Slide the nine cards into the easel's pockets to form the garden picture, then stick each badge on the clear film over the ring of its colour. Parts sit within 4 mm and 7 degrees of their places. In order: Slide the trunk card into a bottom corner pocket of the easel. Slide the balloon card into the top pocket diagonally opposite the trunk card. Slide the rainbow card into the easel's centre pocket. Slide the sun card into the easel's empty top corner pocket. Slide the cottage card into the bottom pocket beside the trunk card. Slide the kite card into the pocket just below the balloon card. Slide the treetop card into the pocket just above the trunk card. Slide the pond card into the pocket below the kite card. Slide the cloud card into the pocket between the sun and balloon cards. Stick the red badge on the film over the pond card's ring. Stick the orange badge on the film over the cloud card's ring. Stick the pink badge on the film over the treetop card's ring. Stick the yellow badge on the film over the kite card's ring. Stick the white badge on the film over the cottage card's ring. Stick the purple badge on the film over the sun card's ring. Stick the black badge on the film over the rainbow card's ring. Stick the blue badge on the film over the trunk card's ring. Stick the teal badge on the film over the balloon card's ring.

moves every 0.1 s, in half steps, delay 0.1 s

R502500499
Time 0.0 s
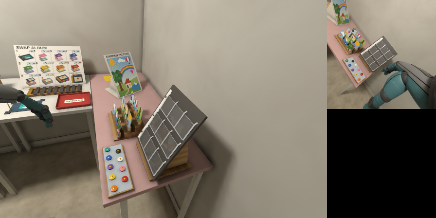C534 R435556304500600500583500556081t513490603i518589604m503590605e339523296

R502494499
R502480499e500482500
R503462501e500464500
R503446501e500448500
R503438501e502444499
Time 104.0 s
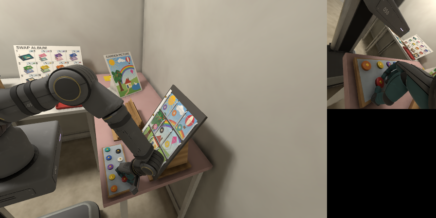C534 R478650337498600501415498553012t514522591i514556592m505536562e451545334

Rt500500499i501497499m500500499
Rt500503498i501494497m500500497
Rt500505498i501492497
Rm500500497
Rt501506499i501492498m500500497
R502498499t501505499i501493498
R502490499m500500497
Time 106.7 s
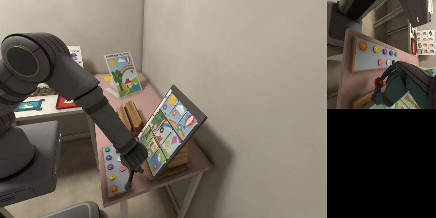C534 R490638342551583524424531557011t515522591i514554592m505537560e441528325

R536490506516500458500
R537488503518500457500
R539484501518500457500
R539490503517500460500e504510454
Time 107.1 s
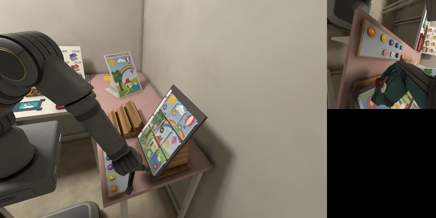C534 R497636344569565532433543560011t514522591i514554592m505536561e440527318

R543498506515502465500e510518458
R539506509509500473500
R531510510505500485500
R522508509
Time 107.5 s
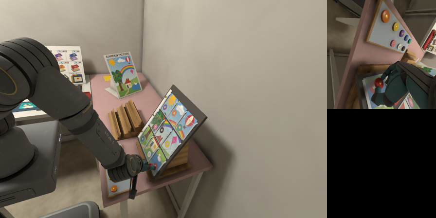C534 R505635345580548536442550564011t514522591i514554592m505536561e442531313

R515508507
R510506505
hold
R505502502
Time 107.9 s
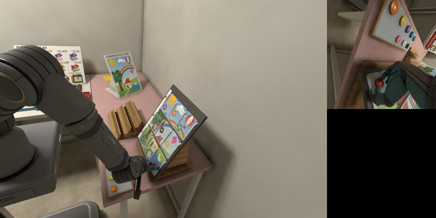C534 R507636346581547536442550564011t514521591i515554592m505536561e443532313

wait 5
Ri500499500
Ri500499500
Rt500499500i500501500
Rt500498500i500502500
Rt500497500i500503500
Rt499496501i499504501
Rt499494501i498508501
Rt499494501i498508501m500500501
Rt500494501i499508501
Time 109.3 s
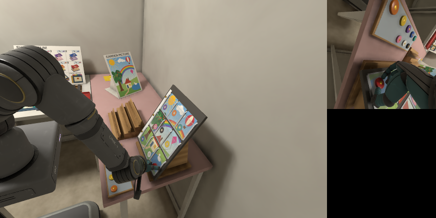C534 R507636346581547536442550564018t513517590i514559591m505537561e444532313

hold
R503500501t501500501i500502501
R498498501t500502500i500498500
R492494496t501505499i501494499m500500498
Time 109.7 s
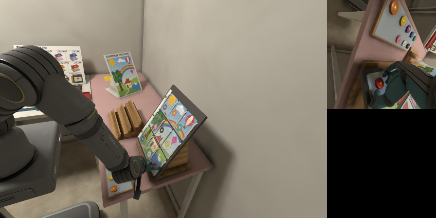C534 R507636346581547536442550564022t513515591i514563591m505536562e443532313

R485490495t501508498i501491497m500500497
R472486489498500507500i501492498
R460484485492500518500t500499501i499503501m500500502
R453486481488500530500
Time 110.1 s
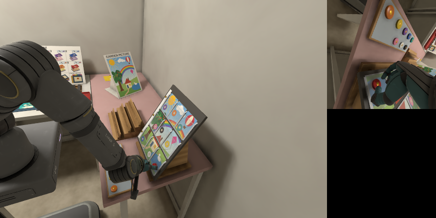C534 R503634344579550535441549564012t514521589i515556590m505536560e441529314

R450494480484500538500i499506502
R453504477482500543500
R455510476482500543500t500499500
R458512477482500543500
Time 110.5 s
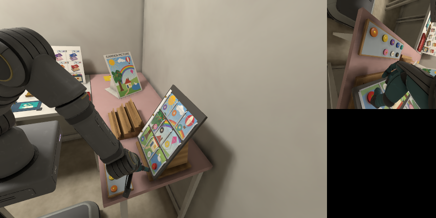C534 R494635340566569530430540559019t514518591i514561592m505537562e438525319

R458512479482500543500
R461514480482500543500
R463514480482500543500
R462512478482500543500
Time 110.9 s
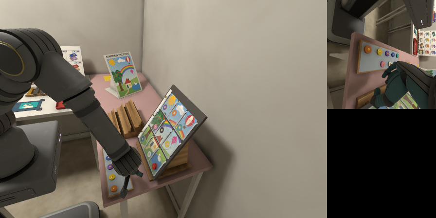C534 R486637336546586521422528556019t514518590i514562592m505537562e440527324

R460512478482500543500
R459512477482500543500
R459514477482500543500
R459516475482500543500
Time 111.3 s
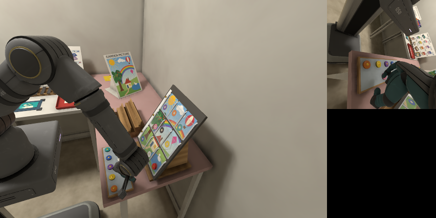C534 R479640332523597511417514554019t514518590i514562592m505537562e443530328

R457522475482500543500
R459528477483500536500
R465534481488500526500
R476530487
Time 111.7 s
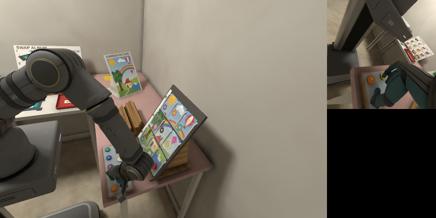C534 R471644328502600502415501553019t514518590i514562592m505537562e447537330

R486520492498500507500
R495508498499500503500
hold
hold
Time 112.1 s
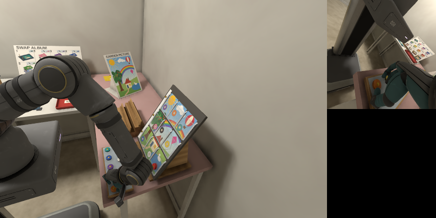C534 R469647327499600501415499553019t514518590i514562592m505537562e448539331

hold
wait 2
R502512499t501505500i501495500
R504522499502498499500
R502522499i501495500
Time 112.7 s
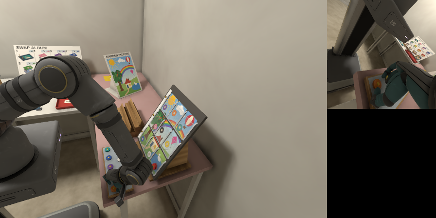C534 R469649327499600501415499553014t514521591i514558592m505537562e449540330

R502512499t500502500
R500502500500500500500t500499500
Rt499500499i500497499m500500499
Rt500503499i501494498m500500497
Rt500505498i501493497
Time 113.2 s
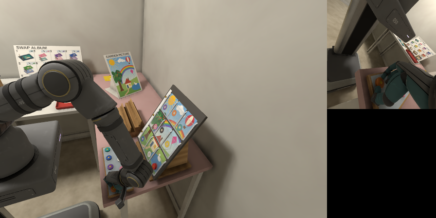C534 R469650327499600501415499552011t514522590i515555591m505537560e450541330

R502500499m500500497
Rt501506498i501493498m500500497
Rt500504499i500495499
R502498499t500502499i500496499m500500497
R502490499
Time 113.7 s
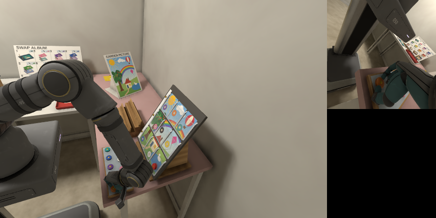C534 R470650327499600501415499552011t514523590i514555592m505537557e450541330

R500482500t500501499
R500482500i501497499
R500488500t500499500m500500501
Ri500498499m500500502
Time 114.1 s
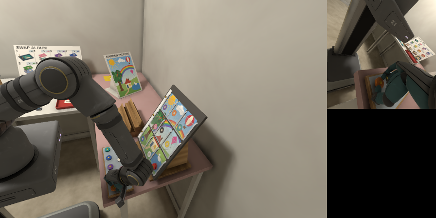C534 R470647327499600501415499552011t514522590i515555592m505537555e449539331

Rm500500503
Ri500499500m500500503
hold
R503490503
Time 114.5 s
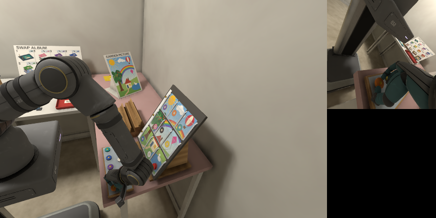C534 R470647327499600501415499552011t514522590i515555592m505537559e449539331

R510476509503500497500
R521456522505500490500m500500501
R535440538508500480500
R550430554513500472500
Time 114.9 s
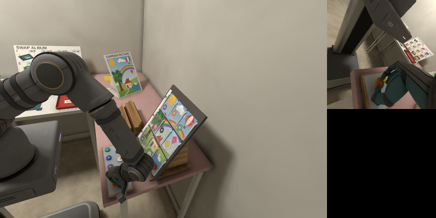C534 R473641330504600503415502552012t514522590i515555592m505537560e446535331

R558422564515500465500
R561420567517500460500m500500501
R561418567518500457500
R561420567518500457500
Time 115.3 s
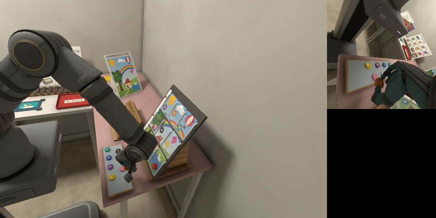C534 R483628342526596512417516553011t514522590i515555592m505536560e438525332

R559422563518500457500
R559424561518500457500
R557426562518500457500
R557426562518500457500
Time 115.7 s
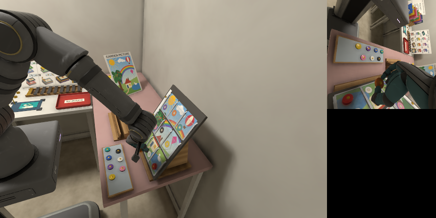C534 R494614353549585522422530556011t514522590i515555592m505536561e430519331

R559426563518500457500
R562424565520500456500
R565422566520500456500
R567424565519500459500
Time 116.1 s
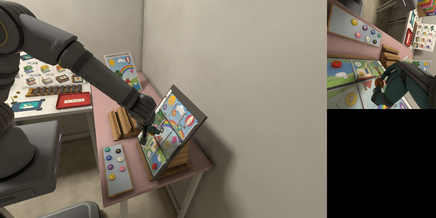C534 R505601365568567531432542560011t514522590i515555592m505536561e426516331

R568428564516500462500
R564442558514500469500
R558460547511500477500
R547480534507500485500
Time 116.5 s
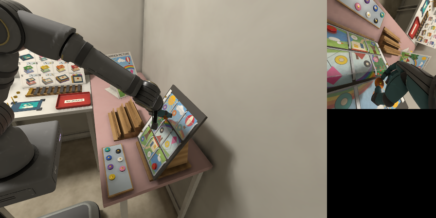C534 R516590375579550536440549563011t514522590i515555592m505536561e427517332

R535496521
R524504513
R515506507
R510506503
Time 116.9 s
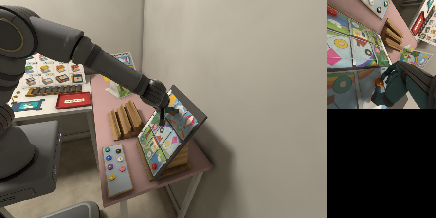C534 R521590378581547537442550564011t514522590i515555592m505536561e430519333

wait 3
Rm500500499
Rt500501500i500498500
hold
Rm500500499
hold
hold
Ri500499500
Ri500499500
Rt500499500i500501500
Rt500498500i500502500
Rt500497500i500503500
Rt499496500i499504500
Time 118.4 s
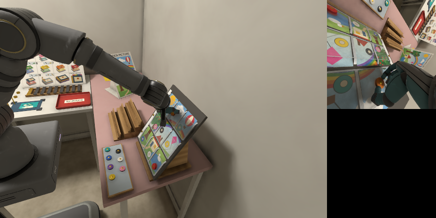C534 R521590378581546537442550564013t514521590i515556591m505536559e430519333

Rt499494501i499507500m500500502
Ri499507501
Rt500495501i499506501m500500502
Rm500500502
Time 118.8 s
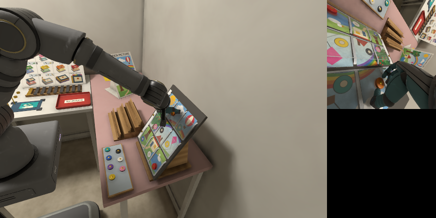C534 R521590378581546537442550564022t513515590i514563591m505536561e430519333

R502500499t500500501i500501500
R499498498t500503500i500497500
R492494495t501506499i501494498m500500498
R485490493t500508498i501491498m500500497
R471488485500500504500t501500500i500501500m500500501
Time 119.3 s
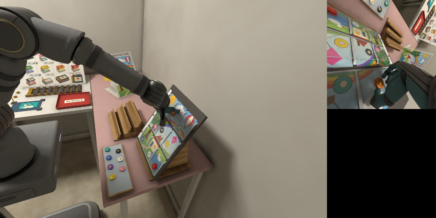C534 R520589378581546537442550564015t514520590i514558590m505536561e429518333

R455492476496500512500t500497501m500500502
R438504465490500521500t500496501
R425520457488500530500i500502501
R419538453483500536500
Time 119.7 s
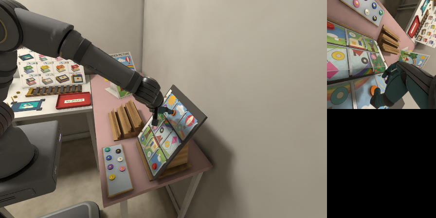C534 R511590372576555534438547562019t514517590i514561591m505536562e423515331

R421552452483500540500
R425562453482500543500
R433566456482500543500
R438568459482500543500
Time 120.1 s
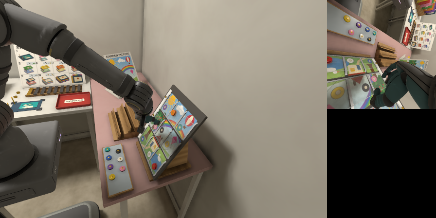C534 R497600364561574528428537558019t514517590i514562592m505536563e422514331

R442572464482500543500
R445574465482500543500
R447576466484500542500
R450580467484500542500
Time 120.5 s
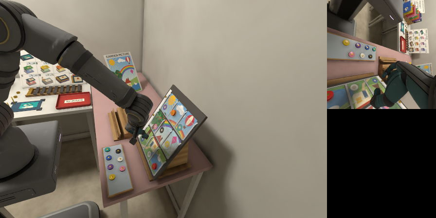C534 R487613358540589519420525555019t514517590i514562592m505536563e427518333

R452584469483500540500e555542510
R455590470481500541500
R457594471481500541500
R461598474483500540500
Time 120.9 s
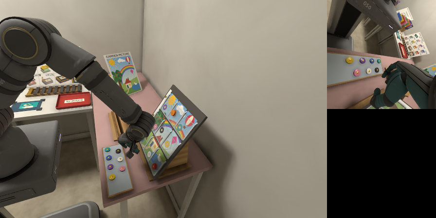C534 R478628352518598509416510553019t514517590i514562592m505536563e437526336

R466596476485500535500
R474586482489500528500
R483570489494500517500
R492548495496500508500
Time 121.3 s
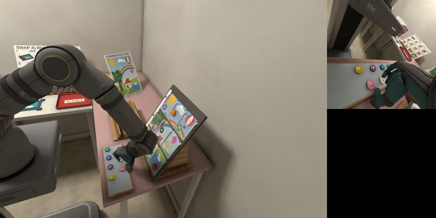C534 R473644349500600502415499553019t514517590i514562592m505536563e446538338

R497526497
hold
hold
hold
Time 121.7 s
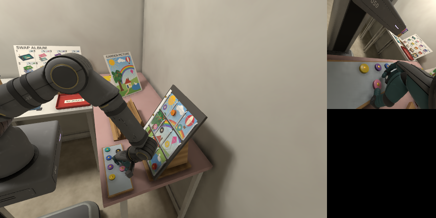C534 R472647349499600501415498553019t514517590i514562592m505536563e448540339

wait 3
R503512501t500505500i500495500
R503522503
R503522501i500495500
hold
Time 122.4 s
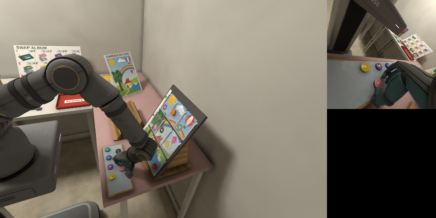C534 R473649349499600501415498553014t514521590i514558592m505536563e449542339

hold
Rt500498500i500498500
Rt501501499i501496499m500500498
Rt501505498i501493497m500500497
hold
R502500499t500507498i501492497m500500497
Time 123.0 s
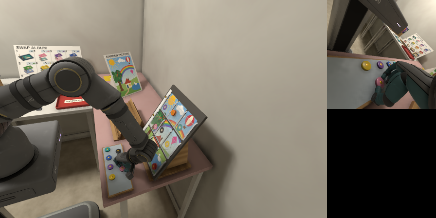C534 R473650349499600501415498553011t514522590i515555591m505536560e449542339

Rt500506499i501493498
R502498499t500504499i501494498m500500497
R500490500
R500482500t501502499i501496499m500500497
R500480500t500500499i500497499
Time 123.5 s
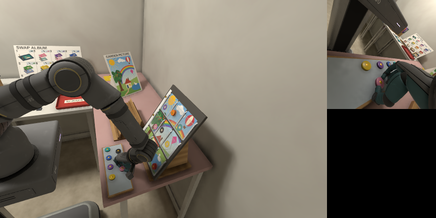C534 R473649349499600501415499553010t514523591i515555591m505537557e448541339

Rm500501499
Ri500498499m500500501
Rm500500503
Rt500499500i500499500
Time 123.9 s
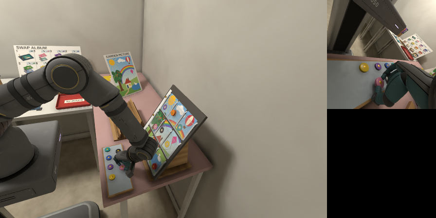C534 R473647349499600501415498553011t514522590i515554591m505537556e448540339

Rt499500500i500498500m500500502
R503492503501498497500t500501500
R510476509502498493500t500502500i500497499
R520460520507500485500
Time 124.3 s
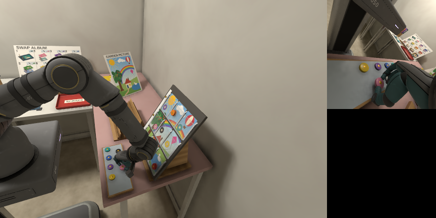C534 R473647349500600501415499552011t514522590i515554592m505537558e447539339

R529448532511500472500
R534446541517500464500t500501499i500498499
R536448544517500460500m500500501
R536450544518500457500t500500499
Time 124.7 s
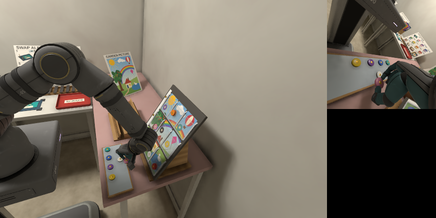C534 R478638355516598508415509552011t514522591i515554592m505537558e441531338

R533452543518500455500m500500502
R530454542520500454500i500499500
R530456542520500456500
R530458542518500457500m500500501
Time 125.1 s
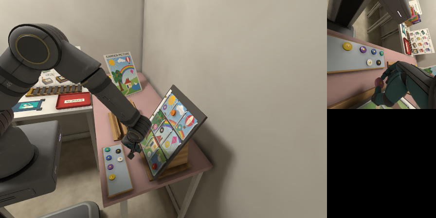C534 R484630363540590519420525554011t514521590i515554592m505537560e434523336

R530458542518500457500
R530456542518500457500
R532456541518500457500
R536456544518500457500e483484476
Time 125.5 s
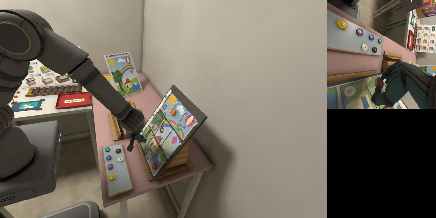C534 R490622371561574528428538558011t514521590i514554592m505536561e429519333

R541458549518500455500
R543464548517500460500
R546476545514500467500
R542490534511500477500m500500501
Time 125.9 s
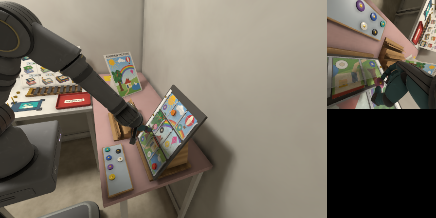C534 R498615379577554534438548562011t514521590i514554592m505536561e429518330

R534500522
R522506513
R515506507
R510506505
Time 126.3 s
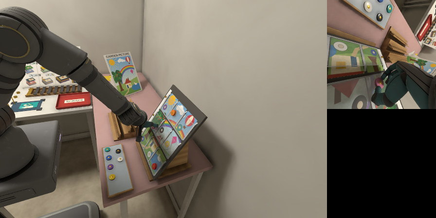C534 R503615383581547536442551564011t514521590i514554592m505536561e432520331

R507502502
hold
Rt500501500i500498499m500500499
hold
Rt500502500i500497499m500500498
Rm500500498
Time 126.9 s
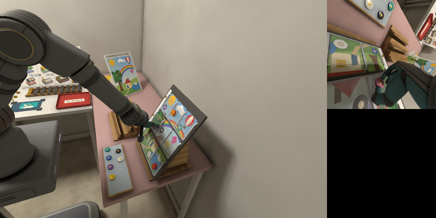C534 R504615384581547536442551564011t514522590i515555591m505536559e433521331

Rm500500498
Rt500501500
Ri500497500
Rt500499500
R504502500i500498500m500500501
hold
Rt500501500i500499500
Rt500501500i500501500m500500499
Rt500499500i500502500m500500499
Rt500498500i500503500
Rt499496500i499503500
Rt499494501i499507500m500500501
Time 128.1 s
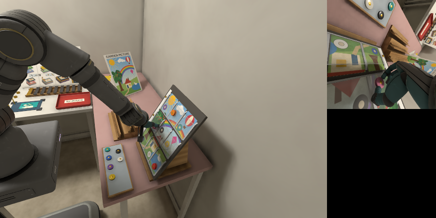C534 R504615384581547536442551564013t514520590i515556591m505536558e433521331

Rt499494501i499507501m500500502
Rt500495501i499507501m500500503
hold
Rt501499501i500502501m500500502
